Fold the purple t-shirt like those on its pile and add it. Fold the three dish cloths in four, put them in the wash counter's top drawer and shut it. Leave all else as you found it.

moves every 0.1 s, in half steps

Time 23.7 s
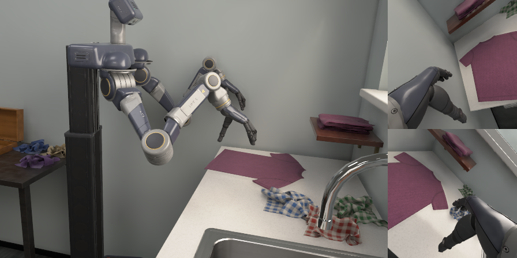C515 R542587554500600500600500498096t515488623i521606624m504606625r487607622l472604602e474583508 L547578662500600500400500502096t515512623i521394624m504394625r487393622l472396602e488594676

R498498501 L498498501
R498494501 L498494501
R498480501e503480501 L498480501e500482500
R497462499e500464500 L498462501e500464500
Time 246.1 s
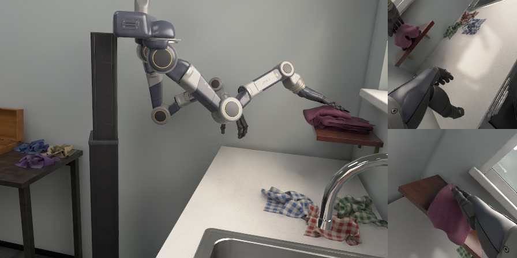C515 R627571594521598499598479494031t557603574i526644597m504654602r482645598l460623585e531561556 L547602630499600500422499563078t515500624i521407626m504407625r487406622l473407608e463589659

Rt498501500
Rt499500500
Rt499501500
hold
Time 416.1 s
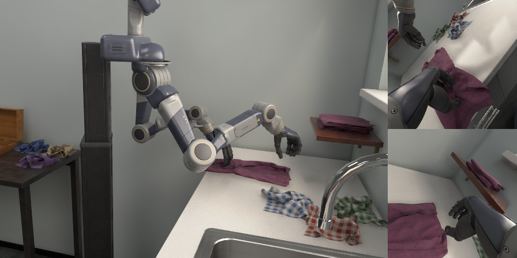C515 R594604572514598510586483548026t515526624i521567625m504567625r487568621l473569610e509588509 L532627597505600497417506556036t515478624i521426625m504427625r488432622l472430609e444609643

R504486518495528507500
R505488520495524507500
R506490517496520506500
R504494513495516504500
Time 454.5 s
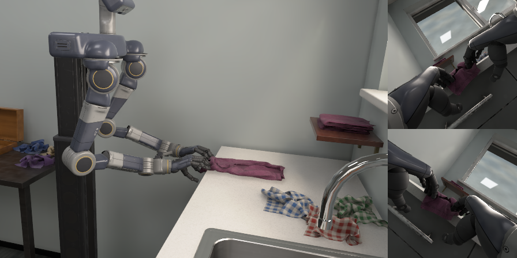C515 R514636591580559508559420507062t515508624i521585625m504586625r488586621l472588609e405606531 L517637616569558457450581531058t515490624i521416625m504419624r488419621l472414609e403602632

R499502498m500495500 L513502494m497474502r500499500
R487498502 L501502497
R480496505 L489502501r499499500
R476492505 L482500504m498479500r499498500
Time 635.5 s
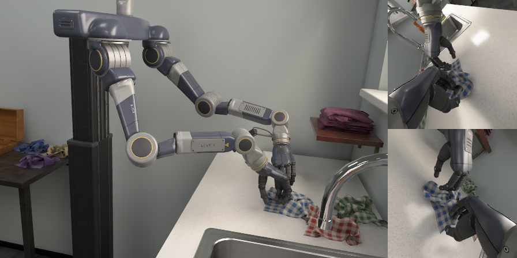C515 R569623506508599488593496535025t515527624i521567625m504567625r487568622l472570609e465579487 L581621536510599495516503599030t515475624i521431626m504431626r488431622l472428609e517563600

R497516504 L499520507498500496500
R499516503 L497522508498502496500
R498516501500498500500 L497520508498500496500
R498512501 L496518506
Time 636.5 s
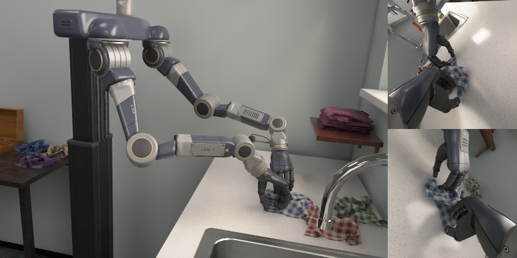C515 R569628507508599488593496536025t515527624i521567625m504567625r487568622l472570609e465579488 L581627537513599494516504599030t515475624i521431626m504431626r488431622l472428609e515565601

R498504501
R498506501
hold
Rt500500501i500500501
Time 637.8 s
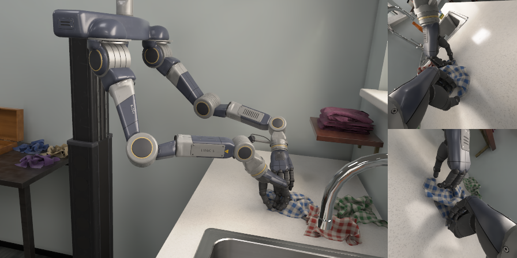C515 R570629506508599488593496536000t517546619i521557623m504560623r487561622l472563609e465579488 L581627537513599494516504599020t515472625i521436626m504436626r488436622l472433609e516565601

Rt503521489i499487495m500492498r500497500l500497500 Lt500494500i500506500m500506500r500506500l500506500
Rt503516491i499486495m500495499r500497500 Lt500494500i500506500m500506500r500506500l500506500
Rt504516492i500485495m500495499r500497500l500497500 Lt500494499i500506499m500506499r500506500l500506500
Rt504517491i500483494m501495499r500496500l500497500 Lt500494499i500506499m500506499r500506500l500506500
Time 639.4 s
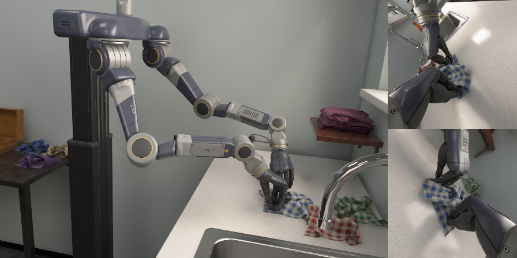C515 R570628507509599489593496536000t514544625i521552626m504549627r487547622l473549610e465580488 L581627537513599494515504599000t514458625i523451625m504453626r488453622l473451610e515566601

R490476494502506504500t506544475i497477488m502487492 L491476509503482505500t506457476i495523488m501512493
R488466493504508505500 L491466513504476507500
R485462492504508505500 L492460515504472507500
R485460492504506505500t507536478i497477488m503488493 L491460513504472507500t501504500i498498500m498497499r500496500l500496500
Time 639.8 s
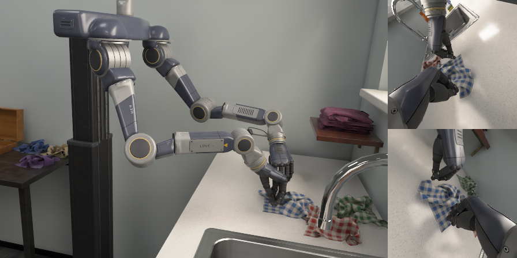C515 R567622505505599491595498531000t513557621i522551626m503546625r487547622l473549610e464579487 L580620539509600498498502600000t514453624i522451625m505452626r488453622l473451610e511571605

R487464491503506505500t502487503i499500500m501505501r500504500l500504500 L493464512501474506500
R489472492503506505500i499500500 L492470511501478506500
R494480496502504504500 L495480507502484504500t502483493i499511496m500504498
R496490500t501501498i499492497m501500499 L497490504t503480491i499512495
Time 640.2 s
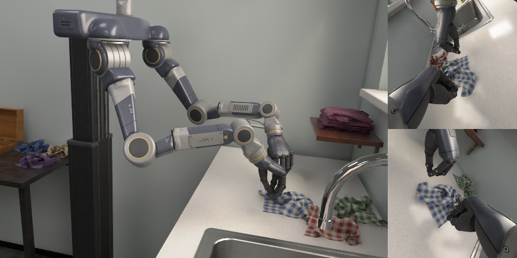C515 R565615503502600493596500527000t514554621i522552626m504547624r487551622l473552610e464579486 L579614541506600501481500598000t514456624i521448626m503450625r488449622l473447610e509573607

Rt501505496i499491497m500499499 Lt502490496i500507498m500502499
Rt500501498i500493498 Lt501501500i500501500m501500500
Rt499495500i500498499m500502501
Rt499492501i500501500 Lt501501500
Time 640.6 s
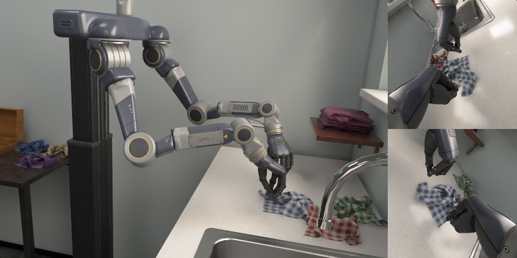C515 R565615503502600493596500527000t514553619i524550625m503546624r487551622l473553610e464579486 L579614542505600501481500598000t514456624i522448626m504449625r488449622l473447610e509573607

Rt498493501m500503502
Rt498493502i500501501 Lt500499499m499500500
Rt497493502i501501501m499504502 Lt500498499
R498498501 Lm500501500
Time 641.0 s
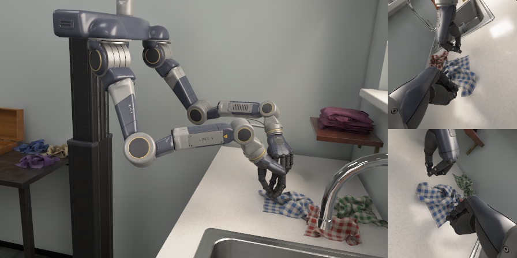C515 R565615503502600493596500527000t515551619i524550626m504546624r487551622l473553610e464579486 L579614541505600501481500598000t513457623i522449626m503450625r488449622l473447610e509573607

Rt497493501i501501500 Lt501497499i500502499
Ri501502501
Rt496493501
Ri502504501m498504502
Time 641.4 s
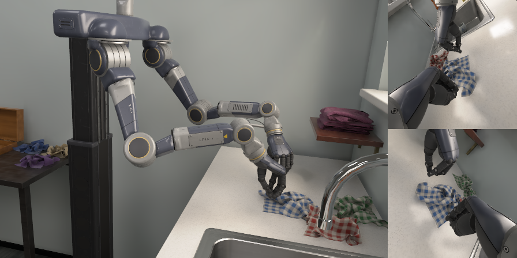C515 R565615503502600493596500527000t514550618i525550626m503546624r487551622l473553610e464579486 L579614541505600501481500598000t514456623i523449626m504450626r488449622l473447610e509573607

R499498503t496488502i501507501m499509503r500504500l499505500 L497498499498500501500t500503500i500497501m500496500r499495500l499495500
R502498504500498500500t496477504i502515503m498518504r500511500l499513500 L500498496496500500500t500515501i500486501m499484502r499486501l499488501
R505500506502496499500t496472502i499520503m499519502r500515500l500517500 L503500492491498500500t500523501i501480501m499481501r500482500l498481500
R508500507502494499500t499480501i498516501m501514499r500517500l500512500 L505500488487496500500t500520500i500481499m500482499r501487499l500487500
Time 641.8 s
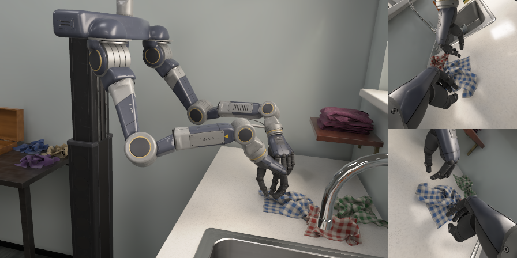C515 R566615504502600494596500529019t511530621i527566629m502562627r487561622l472564610e465578486 L579614540505600497481503598018t514469624i523437627m503436627r487436622l471435610e509573607

R510502506500494500500t501489501i497509499m501511499l501509500 L505502487484496499500i499489499r501491499l501490499
R510502506500494500500t502497501m501506499l500506499 L504502489483496497500t501504500r500494500l502494499
R508504507502494499500t502500502i498501499 L505504491483496497500
R505506506501494497500i498499499m501501500 L505506491484496499500l500498500
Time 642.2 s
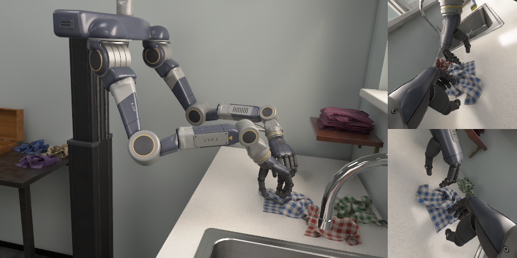C515 R568616505502600494594500533039t512519622i523574628m503572626r487572622l472574609e468577486 L581615537507599485478516596039t514480624i522426626m503426625r488427622l473425609e507575607

R504508505501494497500t502501502i499499499 L501508493484498499500i499501499m501500500
R503510505502494499500i499499499 L500508496481498498500
R502510504502494499500 L501510497481496498500
R501512502500492500500 L500512500484496499500
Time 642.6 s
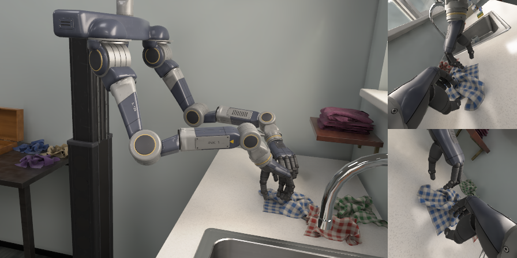C515 R570619506503600496593499538037t514520624i522572626m504572626r487573622l472575609e468576486 L582617535508596473476528593039t515480624i521427625m504426625r488426622l472424609e505577607

R501518502500494500500i500500499 L498518501488496499500
R499524503t501501500i499500499m500500499 L497522504493498499500
R496524502 L496520502
R496516502 L498516501
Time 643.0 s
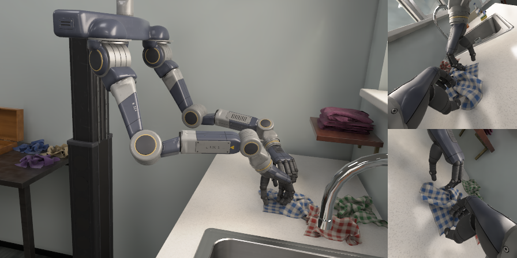C515 R570624506503600496592499540036t515521624i521572625m504572625r487573622l472575609e468577486 L582621535509594467475534591039t515480624i521427625m504426625r488426622l472424609e503578607

R498508501 L498508501
hold
hold
hold
R496502502 L498502501
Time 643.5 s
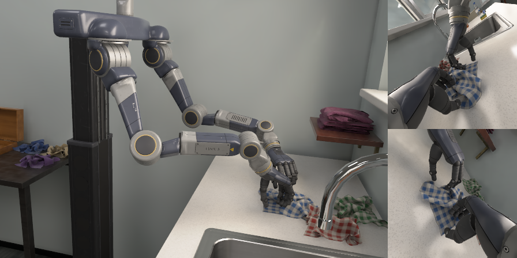C515 R570625506503600496592499540036t515521624i521572625m504572625r487573622l472575609e468577487 L582622535509594467475534591039t515480624i521427625m504426625r488426622l472424609e503578607

R496506502 L498506501
R498508501 L498508501
R498508501 L496508502
R498508501 L498508501500498500500
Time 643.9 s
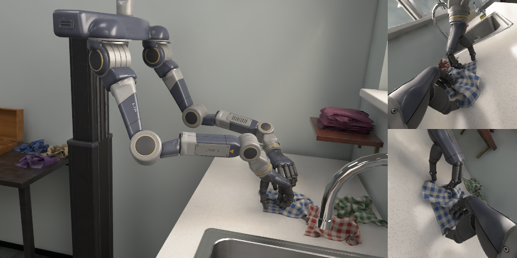C515 R570627506503600496592499540036t515521624i521572625m504572625r487573622l472575609e468577487 L582624535509594467475534591039t515480624i521427625m504426625r488426622l472424609e503578607

R496506502 L498506501
hold
hold
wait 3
R498502501
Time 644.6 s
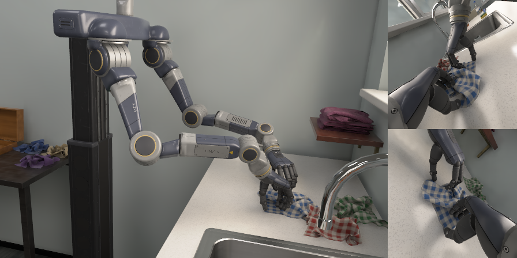C515 R570628506503600496592499540036t515521624i521572625m504572625r487573622l472575609e468578487 L582625535509594467474534590039t515480624i521427625m504426625r488426622l472424609e503578606

hold
R498502501
R498502501
R498502501t500500501
R498504501
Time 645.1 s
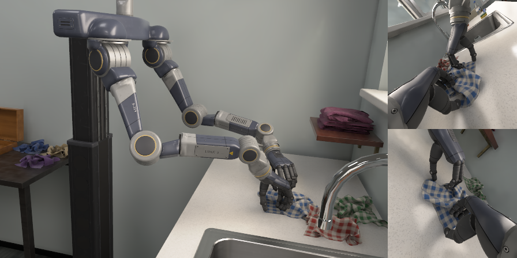C515 R570628506503600496592499540036t515521624i521572625m504572625r487573622l472575609e468577488 L582625535509594467474534590039t515480624i521427625m504426625r488426622l472424609e503578606

hold
L498500501
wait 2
Rt500506500i500496500m500496500r500495500l501495500
Ri500495500l501494500
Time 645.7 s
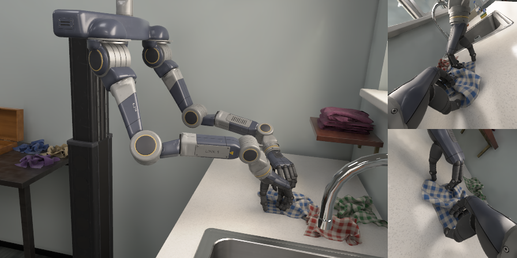C515 R570628506503600496592499540033t515522625i521570625m504570625r487570622l472572609e468577488 L582625535509594467474534590039t515480624i521427625m504426625r488426622l472424609e503578606

Rt500506500i500495500m500496501r500494500l500494500
Rt501506500i500495500m500496501r500494500l500495500
Rt501506500i500495500m500495500r500494500l500495500
Rt501507500i500495500m500494500r500494500l500496500
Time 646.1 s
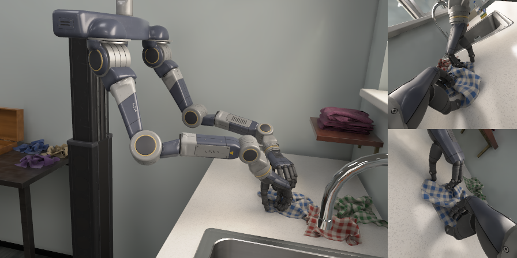C515 R570628506503600496592499540021t515528625i521564625m504565626r487562622l472565609e468577487 L582625535509594467474534590039t515480624i521427625m504426625r488426622l472424609e503578606

R496506502t500506500i500495500m500494500r500494500l500496500
Rt500507500i500495500m500494500r500494500l500496500
Rt500507500i500494500m500494500r500494500l500496500
Rt501508499i500494499m500494499r500494500l500496500
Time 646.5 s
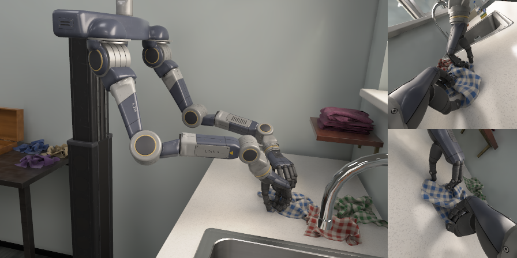C515 R570628506503600496592499540008t514535625i521557626m504557626r487555622l472560609e468577487 L582625535509594467474534590039t515480624i521427625m504426625r488426622l472424609e503578606

Rt501508499i500494500m500494500r500494500l500496500
Rt501507499i500495500m500494500r501494499l500496500
Rt501506500i500495500m500495500r501495499l500496500
Rt500507500i500494499m500493500l500496500
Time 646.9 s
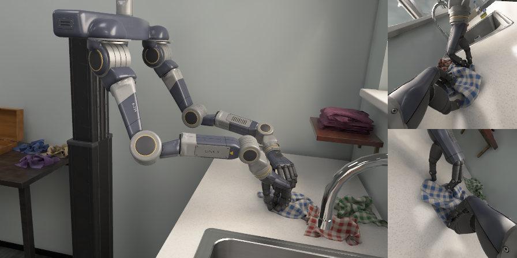C515 R570628506504600496592498540000t515539626i521553626m503552626r488548621l472555609e468577487 L582625535509594467474534590039t515480624i521427625m504426625r488426622l472424609e503578606

Rt501509497m501496498l500493500
R496508500t503526489i499485494m501491495
Rt505540479i498477489m502487492
Rt506544476i497475488m502487493l501499500
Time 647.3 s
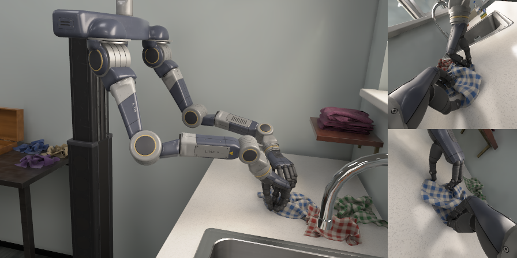C515 R570628506504600496592498540000t514542625i521551626m502549625r488547621l472549609e468577488 L582625535509594467474534590039t515480624i521427625m504426625r488426622l472424609e503578606

hold
hold
hold
R496508502
Rt507540477
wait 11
L499500503
L499504503
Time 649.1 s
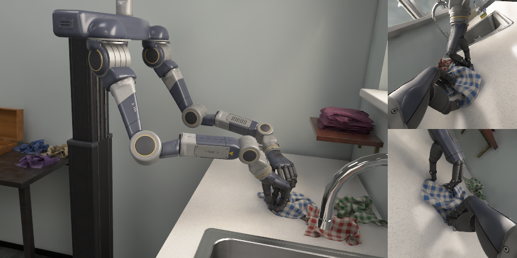C515 R570628506504600496592498540000t513544625i522550625m502549626r488547621l472549609e468578488 L582625535509594467474534590039t515480624i521427625m504426625r488426622l472424609e503578606

L498506501
L500506500
L498508501
hold
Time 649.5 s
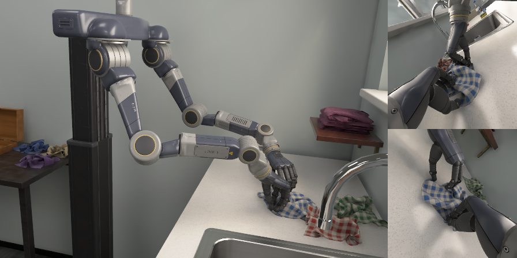C515 R570628506504600495592498540000t513544624i522550625m502549626r488547621l472549609e468577488 L582626535509594467474534590037t515479624i521427625m504426625r488426622l472424609e504577606

Lt500501501
hold
Lt500502501
Lt500503501
hold
L495508504t500504500
R494508501 L494508510500496500500t500504500
R490506503501500502500 L490508520503494501500
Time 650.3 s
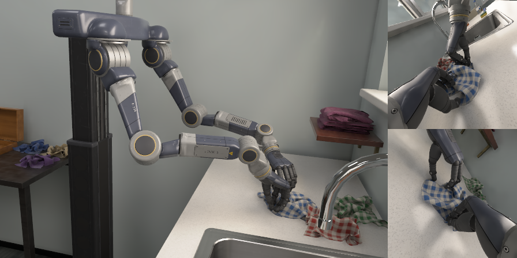C515 R570628506504600496592498540000t513545624i522550626m502549626r488547621l472549609e468578488 L582626536510594468473534590035t515476624i521427625m504426625r488426622l472424609e503578607

R486502503 L487508533505490502500t500507501
R482500504 L486508540506488504500
R484498503499500503500 L484508541506490504500t499509501
R486496503t507540477 L484508539508490503500
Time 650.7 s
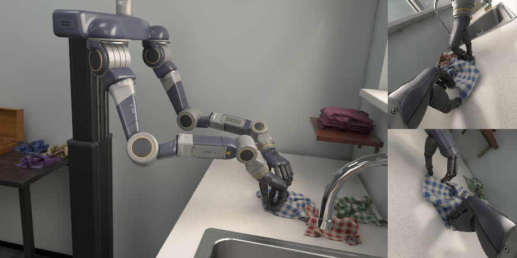C515 R567628506503600495591499540000t513545624i522550625m502550626r488547621l472549609e466579488 L580626543510595472466530589035t515476624i521427625m504426625r488426622l472424609e497582610

R486494503501500502500m504487493 L484510541508488503500t499509501
R487494502 L486510536505490502500t499509501
R492494502 L488510530505492502500t500510501
R495496503 L492510520
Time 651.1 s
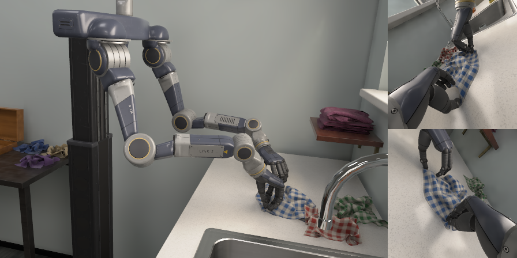C515 R565627506502600496591500540000t513545624i522550625m501550626r488547621l472549609e464580488 L578627550511597477459525587036t515477624i521427625m504426625r488426622l472424609e492585613

L494510510501498502500t500511501
hold
hold
Lt499510501
L495512503503504501500
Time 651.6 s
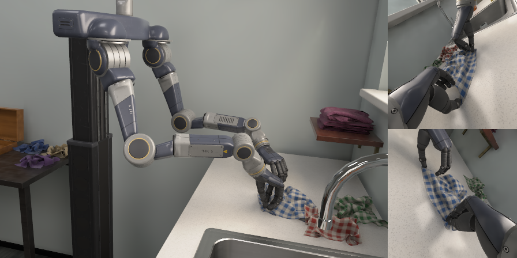C515 R565627506502600496591500540000t513545624i522550625m501550626r488547621l472549609e464580488 L578627551511597478458525587037t515479624i521427625m504426625r488426622l472424609e492586613

L495512503507510501500t499511501
L494514501514514502500
L493514499519518502500
L490514498520522504500
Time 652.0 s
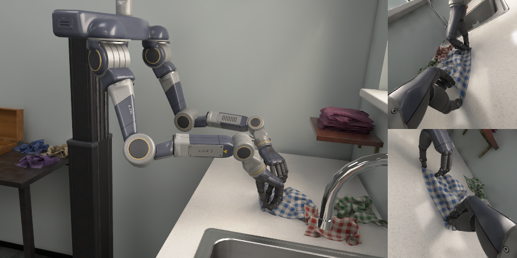C515 R565627506502600496591500540000t513545624i522550625m502550626r488547621l472549609e464580488 L577627550509599486466516593038t515480624i521427625m504426625r488426622l472424609e496583612

L491514500520524504500
L491514500519522502500t499500500m500501500r500505500l500505500
L493514499516518501500t500493499i500503500m500502500
L494512501510512502500t501487498i500505500m500503500
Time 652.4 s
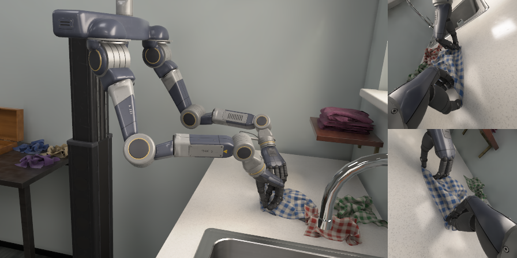C515 R565627506502600496591500540000t513545624i522550626m502550626r488547621l472549609e464580488 L576628550506600498481503598038t515480624i521428625m504427625r488430622l472428609e502579610

Lm500502499r500502500l500502500
R498500501 Lt500495499m500502499r500502500l500503500
Lt499500500m500502500r500503500l500504500
Lt499503501r500503500
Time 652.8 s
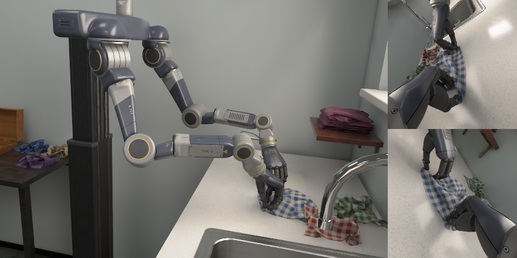C515 R565627506502600496591500540000t513545624i522550625m502550626r488547621l472549609e464580488 L576628549506600499483502598025t516470623i521431625m504430624r488433622l472431609e503579610

Lt500504501i500501500
Lr500502500l501501500
L495512504
Ll500501500
Lt500501500
Li500500501
Lt500502501
hold
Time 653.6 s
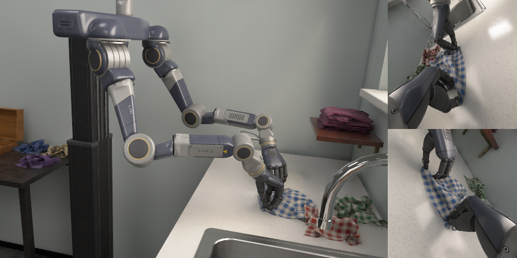C515 R564627506502600496591500540000t513545624i522550625m502550626r488547621l472549609e464580488 L576628549506600498483503598029t515475624i521431625m504431625r488436622l472434609e503578610

hold
Lr500501500l500501500
Lt500499500m500501500
Lt501491498i500505499m500503500
Lt502477493i500512497m500507498
L495514504t504466486i500519494m500510497
Lt503470485i500518494m500510497r500502500l500502500
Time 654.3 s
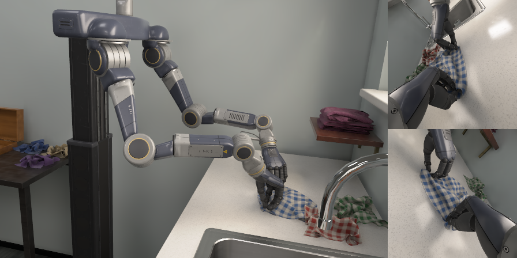C515 R565627506502600496591500540000t513545624i522550625m502550626r488547621l472549609e464580488 L576629549505600499483502598000t517453618i521443622m504438623r488437622l472435609e503578610

L494510505t502482491i500512496m500508498r500503500l500504500
L494510505i499513496m500505499r500504500
L498498501500500500500t499517508i500494503m500497503r500503500l501504500
Lt499513508i500497503m500499504r500505500l501506500
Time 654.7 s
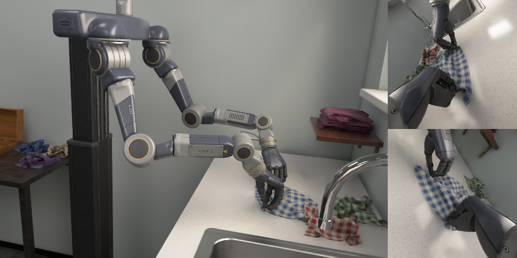C515 R565627506502600496591500540000t513545624i522550625m502550626r488547621l472549609e464580488 L576628549505600499483502598000t516451618i521442623m504444623r488441622l472439610e503578610

Lt499510506i500499502r500505500l500506500
Lt499500502i500501501m500503501r500505500l500506500
Lt500496501i500502501m500506500r500505500l500506500
Lt500495500i500503500r500505500l500506500
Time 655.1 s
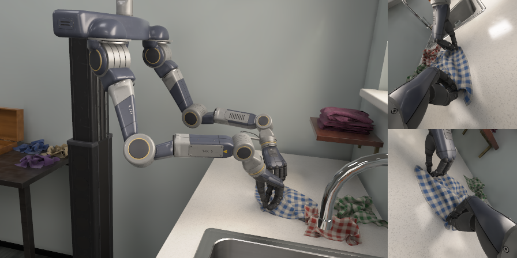C515 R565627506502600496591500540000t513545624i522550625m502550626r488547621l472549609e464580488 L577628549506600498483503598000t515459625i521443625m504445626r488447622l472447610e503578610

L497506504t500494500i500504501m500506500r500506500
L497508504t500495499i500505500m500506499
Li500505500m500505499
L497512504t500496499i500507499
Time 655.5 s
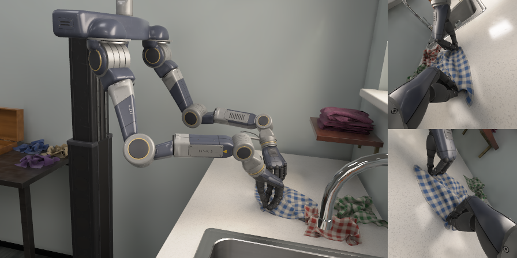C515 R564627506502600496591500540000t513545624i522550625m502550626r488547621l472549609e464580488 L577628549506600498483503598000t515457625i521446626m504451626r488452622l472451610e503578610

Li500507498m500503499
Lt501486495i499509497m500505498
Lt504468486i498517493m501510495
Lt506456475i497524488m501513492
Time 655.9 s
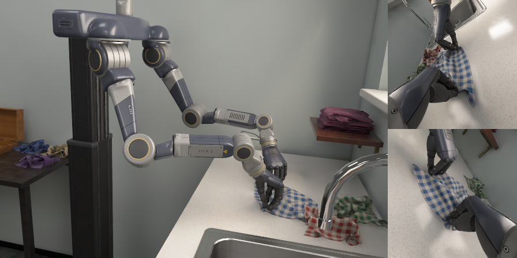C515 R565627506502600496591500540000t513545624i522550625m502550626r488547621l472549609e464580488 L577628549506600498483503598000t514456625i521449626m504452626r488453622l472451610e504578610

hold
hold
L495512504t507460477
hold
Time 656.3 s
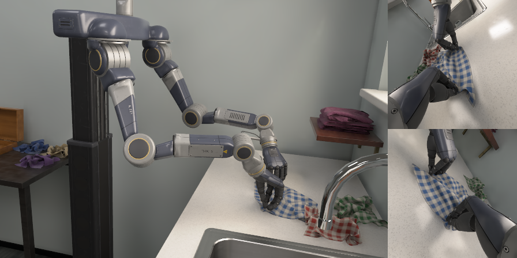C515 R565627506502600496591500540000t513545624i522550625m502550626r488547621l472549609e464580488 L577628549506600498483503598000t514453624i522449626m505452626r488453622l472451610e504578610

hold
hold
R497492504 L492506506501498502500
R495484504502500499500 L489496510501494502500
R494474505504500498500 L488482512499492503500
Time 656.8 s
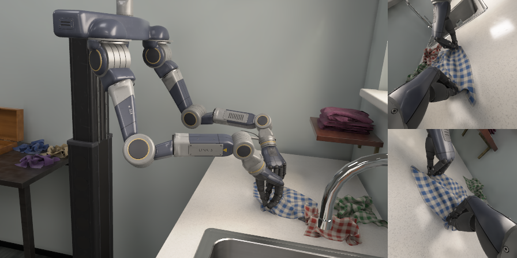C515 R564625507502600497591499541000t513545624i522550625m502550626r488547621l472549609e464580488 L576627550505600498480503598000t514452624i522449626m505452626r488453622l472451610e502579610

R493468508504500498500 L490470512499490503500
R491466509504500498500 L490464512499488503500
R493466508504500498500 L487462511499486503500
R493466508505500497500 L489462510497486504500
